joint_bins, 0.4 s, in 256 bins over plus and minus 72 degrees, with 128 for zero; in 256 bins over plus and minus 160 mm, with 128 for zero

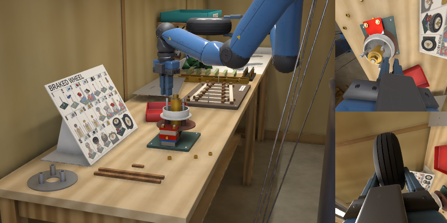R joints 84 -8 124 89 -87 26, 334 -493 402, 100 5 0, 0 0 -100, 68. L joints -33 29 76 0 -105 95, 519 -73 185, 0 0 -100, 88 -48 0, 14. Torso joints 818. Camera 179 1456 556, 21 -94 -28, -98 -21 -1

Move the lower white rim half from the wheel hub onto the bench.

128 128 128 128 128 128 156 128 127 116 128 141 128 38 128
